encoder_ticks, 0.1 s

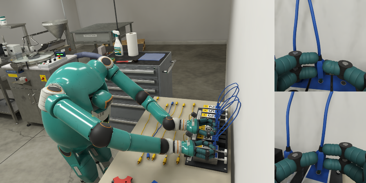R joints 84 37 -99 70 148 46 37, 749 -92 81, 97 25 -5, 25 -96 14, 5, tips 0 -12 129, 12 11 131, -12 11 131. L joints 63 11 -44 59 137 56 -8, 746 59 83, 98 16 -8, 15 -98 -10, 5, tips 0 11 130, 12 -10 131, -12 -11 131. Torso joints 468. Base. Camera 762 -878 737, -37 82 -43, 92 37 -10
3007,2474,926,2847,3727,2571,2465,5,0,-12,129,12,11,131,-12,11,131,2762,2171,1546,2721,3607,2682,1952,5,0,11,130,12,-10,131,-12,-11,131,468,0,0,2048

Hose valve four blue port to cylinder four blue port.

3002,2467,927,2834,3720,2568,2471,0,0,5,118,12,-2,122,-12,-4,122,2766,2167,1545,2706,3602,2675,1961,0,0,-5,118,12,3,123,-12,4,123,468,0,0,2048
